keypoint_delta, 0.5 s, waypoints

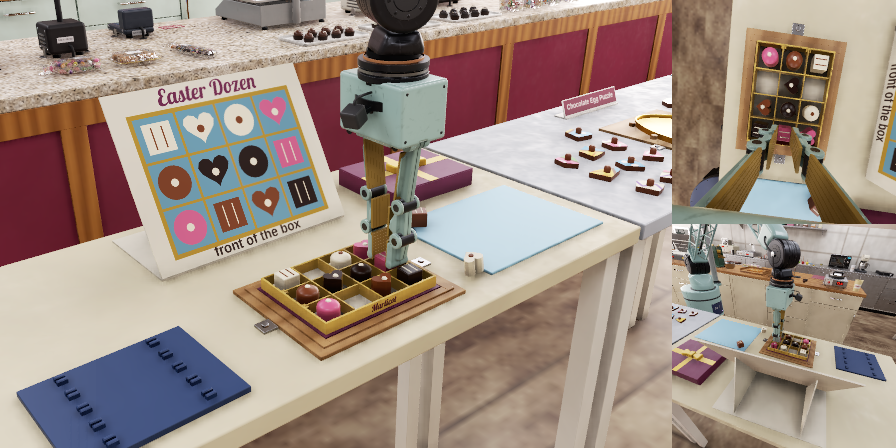R 71 451 893, 0 100 0, -62 0 78, 25. Base. Camera 503, 0 42 91, 100 0 0

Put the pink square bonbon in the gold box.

R500497500503499496498499504 B500500500
